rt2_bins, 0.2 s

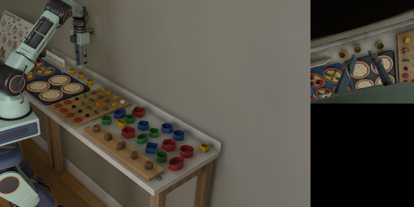R 508 366 97, -1 0 -100, 15 -99 0, 47. Base. Camera -334 -1490 968, 52 71 -48, 82 -57 5

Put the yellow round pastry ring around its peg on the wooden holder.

0 136 141 112 128 128 131 168 128 128 128
